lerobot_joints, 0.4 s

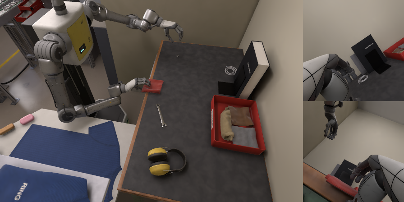R joints -1 23 -40 101 -107 -30 125, 538 -56 923, 87 26 -43, 42 7 90, 50, tips 13 18 134, 25 84 136, 6 85 135, -11 84 132. L joints 37 47 -32 123 15 -71 55, 697 213 1139, 49 -11 -86, -86 8 -50, 45, tips 14 -20 134, 25 -81 135, 6 -81 135, -11 -82 132. Torso joints 789. Base. Camera 741 -883 1820, -12 61 -78, 98 19 -1
{"right_j1.pos": -1.5, "right_j2.pos": 22.8, "right_j3.pos": -39.8, "right_j4.pos": 101.3, "right_j5.pos": -107.0, "right_j6.pos": -30.3, "right_j7.pos": 124.7, "right_grip.pos": 48, "right_thumb_x.pos": 13.3, "right_thumb_y.pos": 18.1, "right_thumb_z.pos": 134.0, "right_index_x.pos": 25.0, "right_index_y.pos": 84.4, "right_index_z.pos": 135.6, "right_middle_x.pos": 6.5, "right_middle_y.pos": 84.8, "right_middle_z.pos": 135.5, "right_ring_x.pos": -11.1, "right_ring_y.pos": 84.4, "right_ring_z.pos": 131.5, "left_j1.pos": 37.3, "left_j2.pos": 47.3, "left_j3.pos": -31.9, "left_j4.pos": 122.9, "left_j5.pos": 15.2, "left_j6.pos": -70.5, "left_j7.pos": 55.3, "left_grip.pos": 43, "left_thumb_x.pos": 13.6, "left_thumb_y.pos": -20.4, "left_thumb_z.pos": 133.9, "left_index_x.pos": 24.8, "left_index_y.pos": -81.1, "left_index_z.pos": 135.3, "left_middle_x.pos": 5.9, "left_middle_y.pos": -81.1, "left_middle_z.pos": 135.2, "left_ring_x.pos": -11.3, "left_ring_y.pos": -81.6, "left_ring_z.pos": 131.5, "t1.pos": 788.7, "forward.pos": 0.0, "left.pos": 0.0, "turn_left.pos": 0.0}

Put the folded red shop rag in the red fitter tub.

{"right_j1.pos": -2.2, "right_j2.pos": 22.5, "right_j3.pos": -39.3, "right_j4.pos": 102.2, "right_j5.pos": -105.9, "right_j6.pos": -29.4, "right_j7.pos": 123.2, "right_grip.pos": 40, "right_thumb_x.pos": 14.4, "right_thumb_y.pos": 23.2, "right_thumb_z.pos": 133.9, "right_index_x.pos": 24.9, "right_index_y.pos": 78.9, "right_index_z.pos": 135.4, "right_middle_x.pos": 6.5, "right_middle_y.pos": 79.3, "right_middle_z.pos": 135.3, "right_ring_x.pos": -11.1, "right_ring_y.pos": 77.7, "right_ring_z.pos": 131.6, "left_j1.pos": 37.3, "left_j2.pos": 47.3, "left_j3.pos": -31.9, "left_j4.pos": 122.9, "left_j5.pos": 15.2, "left_j6.pos": -70.6, "left_j7.pos": 55.3, "left_grip.pos": 43, "left_thumb_x.pos": 13.4, "left_thumb_y.pos": -19.6, "left_thumb_z.pos": 133.9, "left_index_x.pos": 24.7, "left_index_y.pos": -81.2, "left_index_z.pos": 135.3, "left_middle_x.pos": 6.0, "left_middle_y.pos": -81.2, "left_middle_z.pos": 135.1, "left_ring_x.pos": -11.3, "left_ring_y.pos": -81.6, "left_ring_z.pos": 131.5, "t1.pos": 788.7, "forward.pos": 0.0, "left.pos": 0.0, "turn_left.pos": 0.0}
